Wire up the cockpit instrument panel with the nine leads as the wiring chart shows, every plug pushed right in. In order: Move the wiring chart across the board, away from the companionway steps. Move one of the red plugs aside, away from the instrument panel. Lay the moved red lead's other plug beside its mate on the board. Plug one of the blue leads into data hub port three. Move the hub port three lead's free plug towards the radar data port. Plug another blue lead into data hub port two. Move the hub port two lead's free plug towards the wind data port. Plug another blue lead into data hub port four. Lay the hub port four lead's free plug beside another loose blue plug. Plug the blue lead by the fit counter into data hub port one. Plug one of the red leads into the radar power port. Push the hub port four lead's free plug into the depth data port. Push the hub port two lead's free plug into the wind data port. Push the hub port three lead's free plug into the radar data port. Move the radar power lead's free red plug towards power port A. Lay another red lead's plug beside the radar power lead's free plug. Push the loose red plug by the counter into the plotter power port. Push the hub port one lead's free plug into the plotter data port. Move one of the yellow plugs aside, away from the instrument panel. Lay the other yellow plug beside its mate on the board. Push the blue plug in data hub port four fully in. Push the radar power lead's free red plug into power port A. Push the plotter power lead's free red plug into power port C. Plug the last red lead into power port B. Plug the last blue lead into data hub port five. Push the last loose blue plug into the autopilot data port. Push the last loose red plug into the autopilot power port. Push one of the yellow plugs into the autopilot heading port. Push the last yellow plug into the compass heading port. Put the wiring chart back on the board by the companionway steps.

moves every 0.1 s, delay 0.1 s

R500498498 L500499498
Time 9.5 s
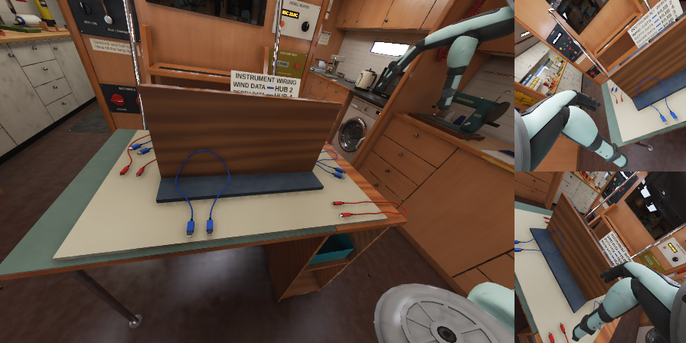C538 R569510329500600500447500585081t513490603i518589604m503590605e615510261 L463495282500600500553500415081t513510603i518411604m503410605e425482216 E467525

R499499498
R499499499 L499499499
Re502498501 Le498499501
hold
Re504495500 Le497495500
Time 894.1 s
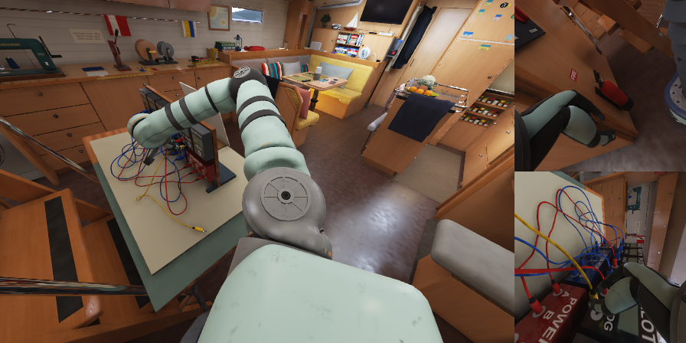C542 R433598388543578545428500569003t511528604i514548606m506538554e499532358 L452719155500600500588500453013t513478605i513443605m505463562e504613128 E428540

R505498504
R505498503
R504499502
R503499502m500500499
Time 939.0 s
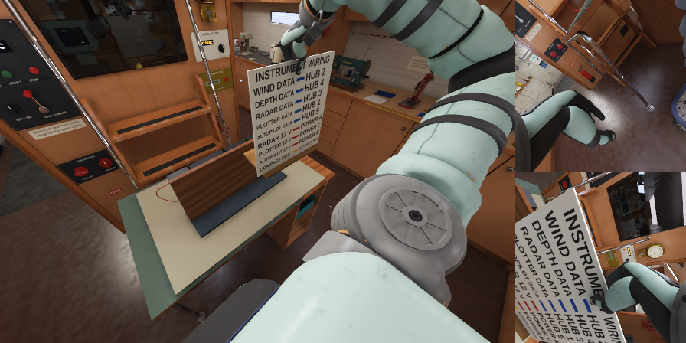C545 R525532372530591529431500572000t513533604i517543605m502543604e591522322 L413719202500600500550500414013t513479605i513443605m505463562e444613149 E460545

Rm501490494 B500499502
B498497509
B496493519
B495489529
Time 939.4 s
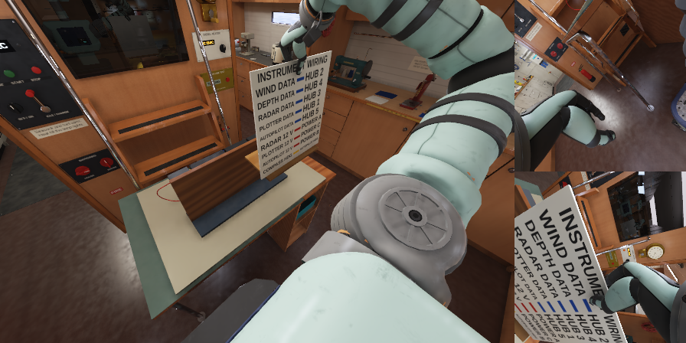C545 R525532372530591529431500572000t512533604i517543605m504544604e592522322 L413719202500600500550500414013t513479605i513443605m505463562e444613149 E460545

B493486538
B492483547
B491480555
B489477561
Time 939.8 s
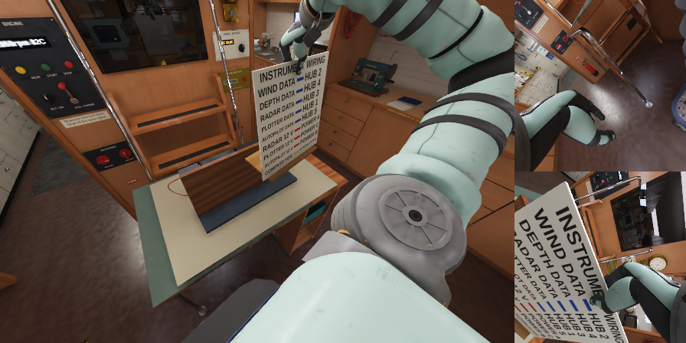C545 R525532372530591529431500572000t512533604i517543605m504544605e592522322 L413719202500600500550500413013t513479605i513443605m505463562e444613149 E460545

B488475567
B488473572
B488472576
B487471578
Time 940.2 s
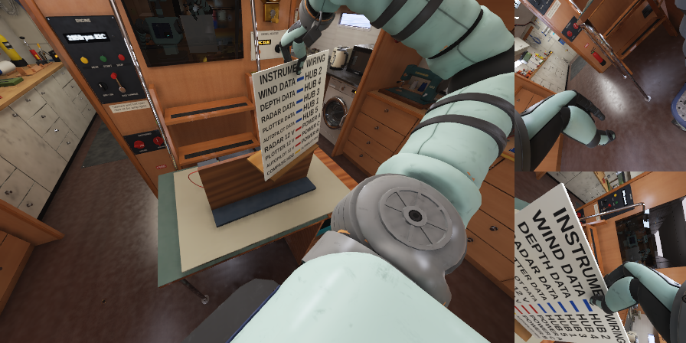C545 R525532372530591529431500572000t512533604i517543605m504544605e592522322 L413719202500600500550500414013t513478605i513443605m505463562e444613149 E460545

B487470579
B487470579
B487471577
R498498500 B488473574
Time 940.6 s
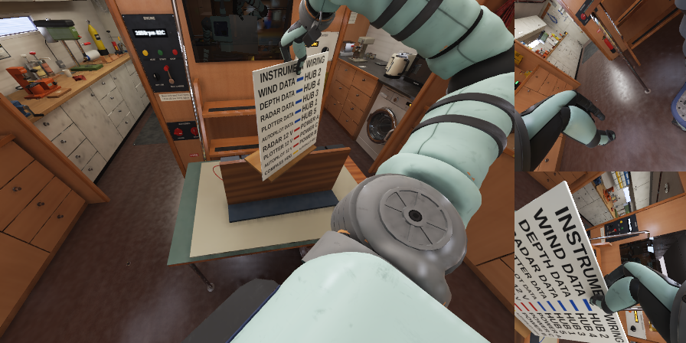C545 R525532372530591529431500572000t512533604i517543605m504544605e590522325 L413719202500600500550500413013t513479605i513443605m505463562e448613148 E460545

B489474570
B489476565
B490479558
B491481551
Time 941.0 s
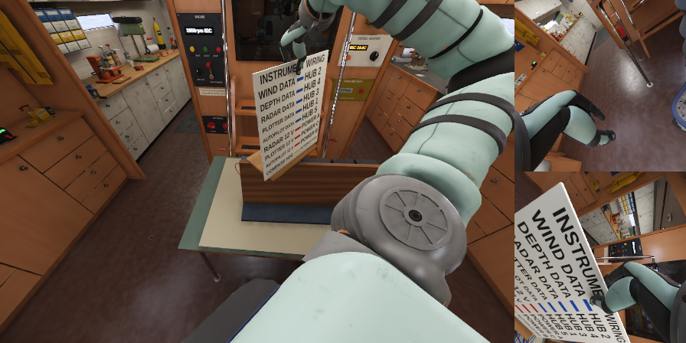C545 R525532372530591529431500572000t512533604i517543605m504544605e591522322 L412719202500600500550500414013t513479605i513443605m505463562e443613149 E460545

B492484543
B494488533
B496491524
Rt505534479 B498495514
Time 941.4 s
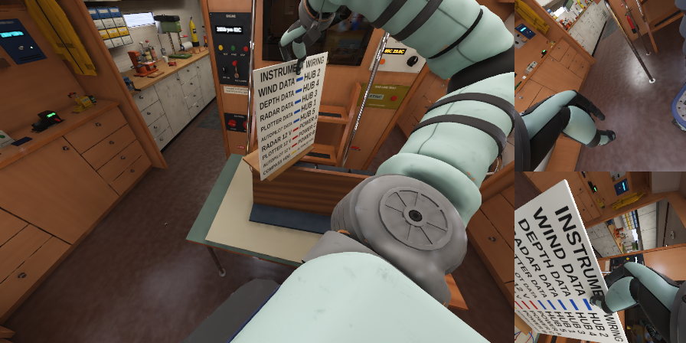C545 R525532372530591529431500572000t512533604i517543605m504544605e590522322 L412719202500600500550500414013t513479605i513443605m505463562e443613149 E460545

hold
hold
hold
hold
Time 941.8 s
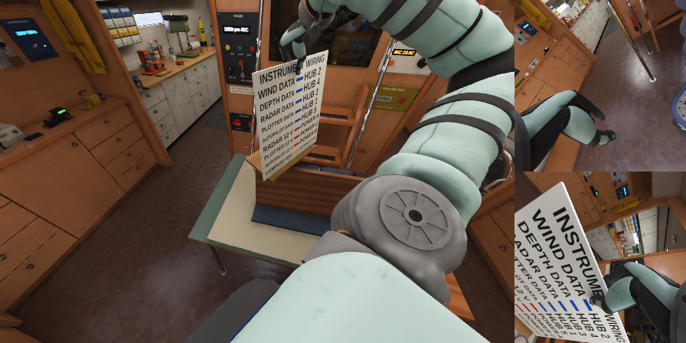C545 R525532372530591529431500572000t512533604i517543605m504544605e591522322 L413719202500600500550500414013t513478605i513443605m505463562e443613149 E460545

hold
hold
E487500
E461500
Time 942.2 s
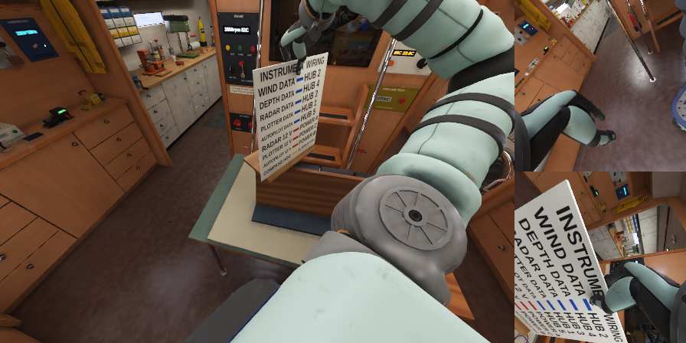C545 R525532372530591529431500572000t512533604i517543605m504544605e591522322 L413719202500600500550500414013t513479605i513443605m505463562e443613149 E460545

E428500
E405499
E400499
E416499
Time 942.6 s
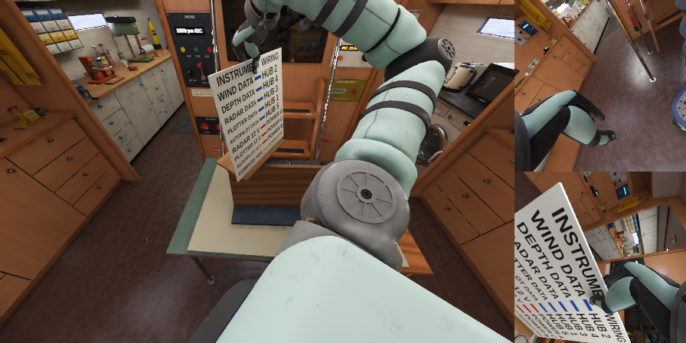C545 R497532374524591534418500558000t512533604i517543605m504544605e572522338 L420719186500600500566500425013t513479605i513443605m505463562e460613139 E449545

E448500
hold
hold
hold
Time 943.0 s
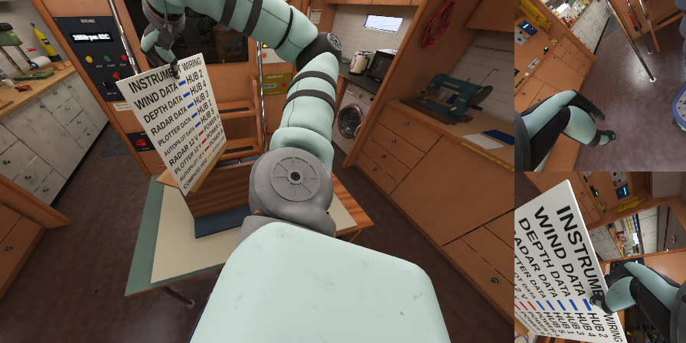C545 R449532365511591541404500527000t512533604i517543605m504544605e531522356 L439719161500600500587500451013t513478605i513443605m505463562e493613131 E429545

hold
hold
hold
R502497502500502500500
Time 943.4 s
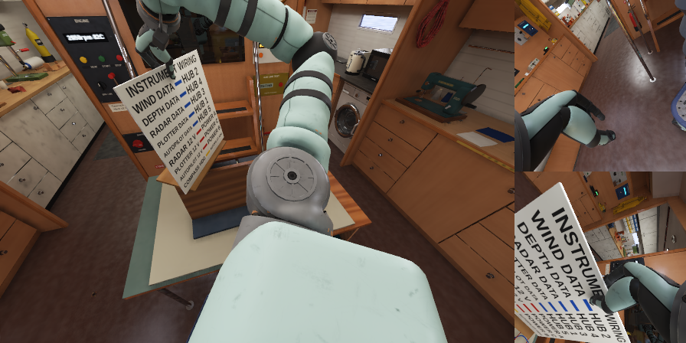C545 R448532364511591541403500526000t512533604i517543605m504544605e530522356 L440719160500600500588500452013t513478605i513443605m505463562e494613131 E428545

R506497507500504500500
R510498514500507500500t506533479m500488493
R514498521500510500500
R518498527500513500500
